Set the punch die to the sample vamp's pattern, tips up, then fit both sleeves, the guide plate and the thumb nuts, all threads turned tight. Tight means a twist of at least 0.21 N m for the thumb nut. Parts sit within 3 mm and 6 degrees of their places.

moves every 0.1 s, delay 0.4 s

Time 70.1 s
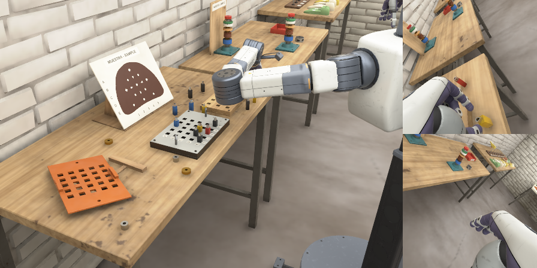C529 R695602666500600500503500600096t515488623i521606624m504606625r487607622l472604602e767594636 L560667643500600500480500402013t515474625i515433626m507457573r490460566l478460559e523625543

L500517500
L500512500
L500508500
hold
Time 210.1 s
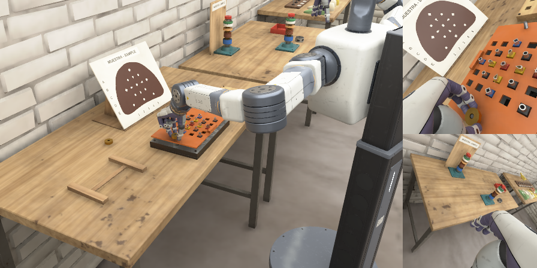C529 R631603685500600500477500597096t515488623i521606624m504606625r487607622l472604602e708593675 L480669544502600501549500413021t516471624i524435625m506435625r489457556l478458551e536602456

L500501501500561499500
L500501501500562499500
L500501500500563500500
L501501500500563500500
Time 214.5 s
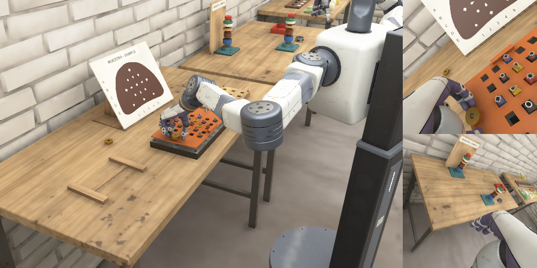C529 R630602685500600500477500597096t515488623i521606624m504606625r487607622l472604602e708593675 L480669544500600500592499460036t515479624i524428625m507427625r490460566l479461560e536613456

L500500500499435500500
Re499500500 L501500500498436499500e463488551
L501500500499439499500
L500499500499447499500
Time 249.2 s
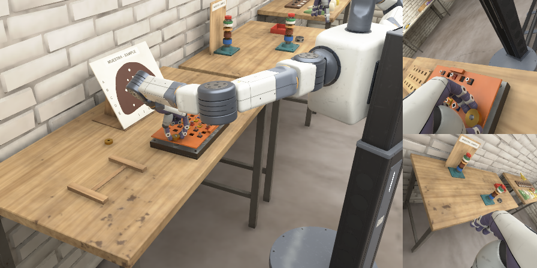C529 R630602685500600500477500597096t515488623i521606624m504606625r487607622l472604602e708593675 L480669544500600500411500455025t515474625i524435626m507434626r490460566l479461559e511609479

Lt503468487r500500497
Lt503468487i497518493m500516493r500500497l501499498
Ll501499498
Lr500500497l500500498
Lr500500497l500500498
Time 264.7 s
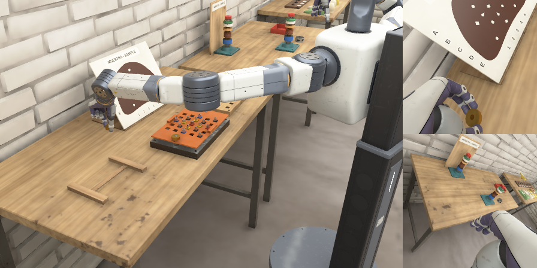C529 R630602685500600500477500597096t515488623i521606624m504606625r487607622l472604602e708593675 L423664557500600500547500412023t515474624i524435625m507436625r490460560l479460555e502607494

L554498527500465500500
L555499527501463500500e491492517
L557500528501462499500i499505499r499499499l500499499e485487528
L558500528500462499500e480483540
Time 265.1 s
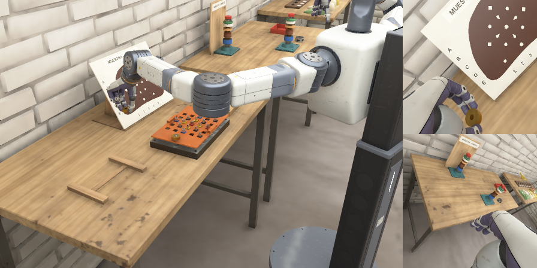C529 R630602685500600500477500597096t515488623i521606624m504606625r487607622l472604602e708594675 L439653565500600499577500436022t515473624i524436625m506436625r490459557l478459552e507606483

L559501528499461499500
L561501529499462500500
L562501530499463499500
L560502529499467499500e487481572
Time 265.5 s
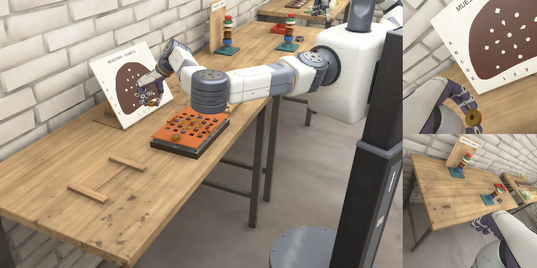C529 R630602685500600500477500597096t515488623i521606624m504606625r487607622l472604602e708593675 L460652575500600500598500478022t515473624i524436625m506436625r490458557l478459551e505603488

L555504526499472498500e495474567
L548506522499478499500e502470560
L540509517499483499500t499487496r500499500e506473550
L529513513499488499500e507478539
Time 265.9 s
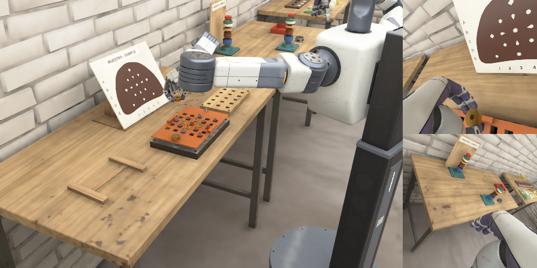C529 R630602685500600500477500597096t515488623i521606624m504606625r487607622l472604602e708594675 L483652586499600501596501528022t515473624i524435625m506436625r490458556l478458551e497598510

L517516508500492499500e505488525
L508513504500495499500
L503508501
L501502500
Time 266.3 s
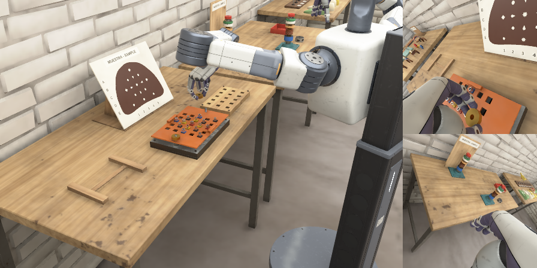C529 R630603685500600500477500597096t515488623i521606624m504606625r487607622l472604602e708594675 L502654594499600500583501556022t515473624i524436625m506436625r490458556l478458551e496588533

hold
hold
hold
L500500500
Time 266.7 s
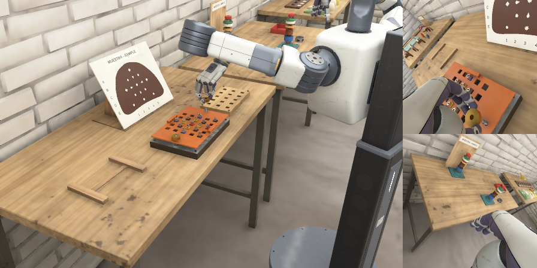C529 R630603685500600500477500597096t515488623i521606624m504606625r487607622l472604602e708594675 L506659596500600500578500562022t514473624i524436625m506436625r490457556l478458550e498585541

L500504501499500500500
L500509501498500501500
L500513501
L499513501499500500500
L499510500
L500507500
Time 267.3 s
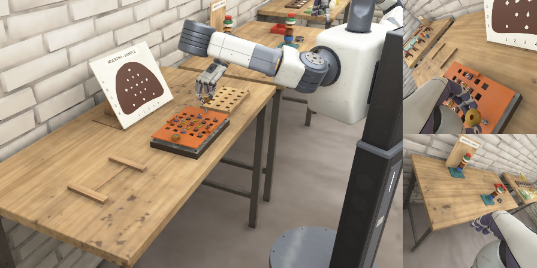C529 R630602685500600500477500597096t515488623i521606624m504606625r487607622l472604602e708593675 L506659597500600500578500562022t514473624i524436625m506436625r490457556l478458550e497586541

L500505499
L500505499
L500505499
L500504500
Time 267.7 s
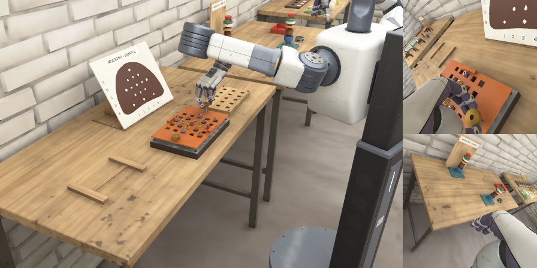C529 R630603685500600500477500597096t515488623i521606624m504606625r487607622l472604602e708593675 L506664597500600498578502562022t514473624i524436625m506436625r490457556l478458550e497588543

L500503500
hold
hold
hold
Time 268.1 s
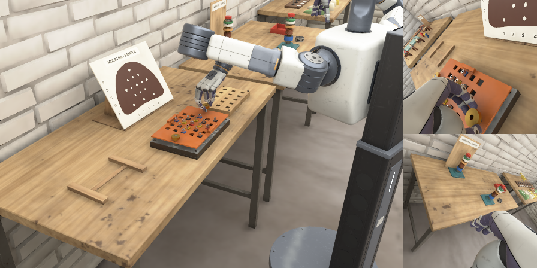C529 R630602685500600500477500597096t515488623i521606624m504606625r487607622l472604602e708593675 L506666597500600498578502562022t514473624i524436625m506436625r490457556l478458550e497589543

L500501500
L500504500
L500505500
L500504500
hold
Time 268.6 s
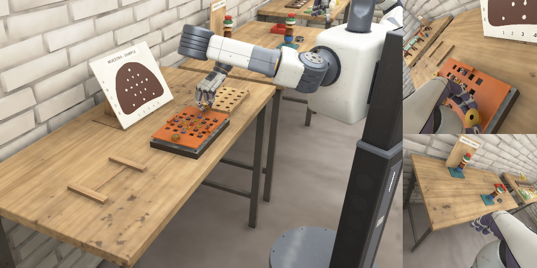C529 R630602685500600500477500597096t515488623i521606624m504606625r487607622l472604602e708593675 L506667597500600498578502562022t514473624i524436625m506436625r490457556l478458550e497590543

L500501500
hold
Lt501487497m500508497
hold
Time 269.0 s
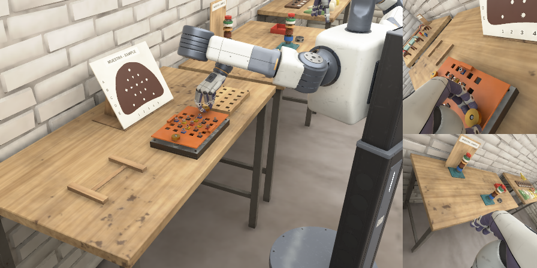C529 R630602685500600500477500597096t515488623i521606624m504606625r487607622l472604602e708593675 L506668597500600498578502562022t514473624i524436625m506436625r490457556l478458550e497590544

L500501500500507500500t502483496i499508498m500510496
L500501500500519500500t502482495e500495492
L500501500500533500500m500511496
L500501500500546500500t501482495
L500501500500555500500
L500501501500560500500e497510440
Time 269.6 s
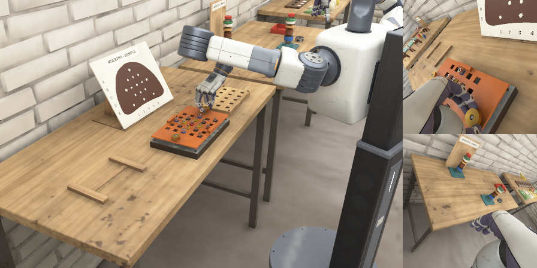C529 R630602685500600500477500597096t515488623i521606624m504606625r487607622l472604602e708593675 L506668597499600498582502558022t515473624i524436625m506436625r490457556l478458550e497590544

L501501501501562500500e500525426
L501501500501562500500
L501501500501560500500
L501501500501556501500
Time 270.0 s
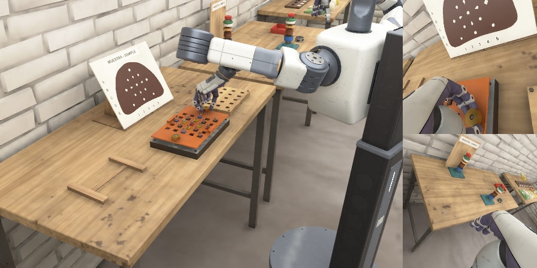C529 R630603685500600500477500597096t515488623i521606624m504606625r487607622l472604602e708594675 L506669597499600498600501501021t516473624i524436625m506437625r490457556l478458550e496589533

L501501500501551500500e515509458
L501501500501545500500
L501501500501540499500
L500501500500537499500
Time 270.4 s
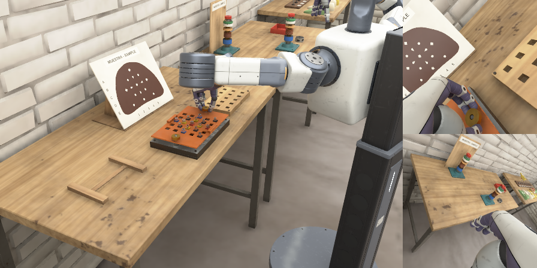C529 R630602684500600500477500597096t515488623i521606624m504606625r487607622l472604602e708594675 L506669597498600499570501429021t515473624i524436625m506437625r490457556l478458550e498597506

L500501500500536499500e501504496
L500501500500536500500e498509502
L500501499501537500500
L500501499500538499500t499482495e494511510
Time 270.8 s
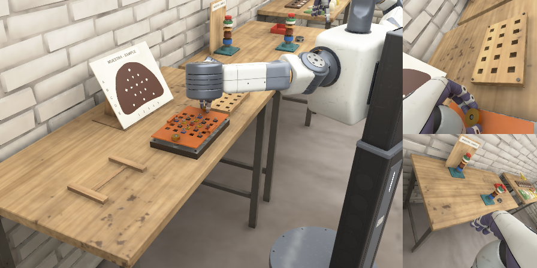C529 R630602685500600500477500597096t515488623i521606624m504606625r487607622l472604602e708594675 L506669597498600501520501402021t515473624i524436625m506436625r490457556l478458550e502599493

Re499502501 L500501500500543499500e491515519
L500501500500550499500
L500501500500556499500
L500501499500559499500
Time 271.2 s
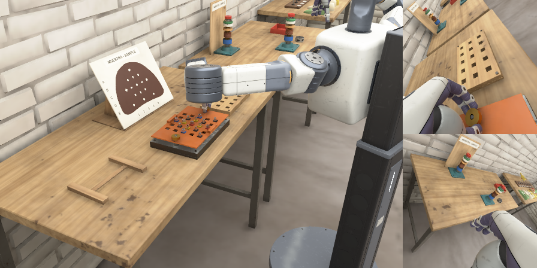C529 R630602685500600500477500597096t515488623i521606624m504606625r487607622l472604602e708593675 L506669597498600502472501404021t516473624i524436625m506436625r490457556l478458550e502602493

L500501500500561500500
L500501500499562500500e491500558
Re502497498 L500501500499562500500e494496558
L500501500499562500500e498491556
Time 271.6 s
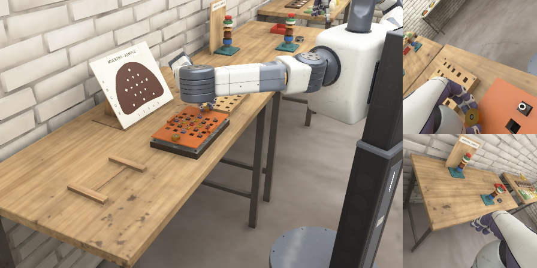C529 R630602685500600500477500597096t515488623i521606624m504606625r487607622l472604602e708594675 L507669597500600502419502442021t515473624i524436625m506436625r490457556l478458550e498606503

L500501500499561500500
L500501500499561501500e503494545
L500501500499561501500
L500501500499560501500e506483533
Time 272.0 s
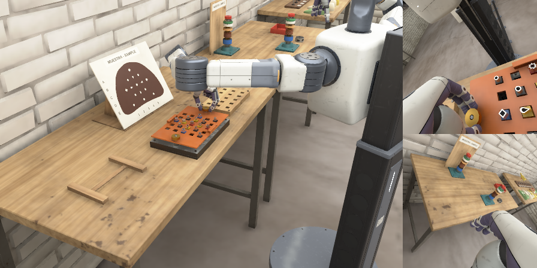C529 R630602685500600500477500597096t515488623i521606624m504606625r487607622l472604602e708594675 L507669597502600502402502519021t515473624i524436625m506437625r490457556l478458550e494606524

L500501500499553501500
L500500500499543501500e505482517
L500501500499527501500
hold
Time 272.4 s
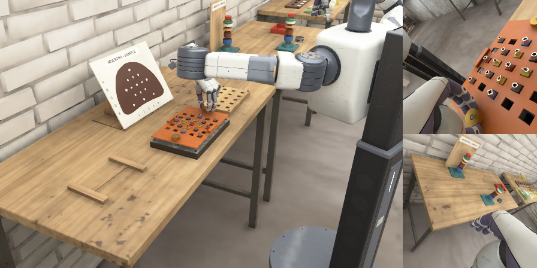C529 R630602685500600500477500597096t515488623i521606624m504606625r487607622l472604602e708593675 L507669597503600500445501584021t515473624i524436625m506437625r490457556l478458550e495604540

hold
hold
L500501500500499500500t500490498i499504499m500506498
L500501500500496500500t500499500i500501500m500501500
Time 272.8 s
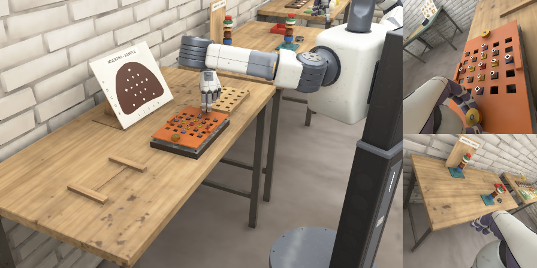C529 R630602685500600500477500597096t515488623i521606624m504606625r487607622l472604602e708593675 L507669596502600498492502600021t515473624i524436625m506437625r490457556l478458550e496598547

L500501500500486501500t500502500i500498500m500498500e500499499
L500501500501473501500t500504500i500496500m500496500
L500501500501457502500t500506500i500493500m500491500r500501502l500501501
L500500500501445501500i500493500m500492500r500502504l500501503e495506477
L499500499500438501500t500502500i500496500m500495500r500501503l501502506
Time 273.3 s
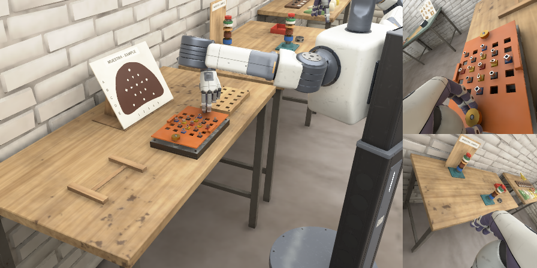C529 R630602685500600500477500597096t515488623i521606624m504606625r487607622l472604602e708593675 L507669596502600498491502600023t515474624i524436625m506437626r490457556l478458550e496598547

L499499500500436501500t500499500r500501506l501501504e496501461
L500500500500435501500
L500499500500436501500r500500504l501501503e499502450
L500499500501436500500r500500502
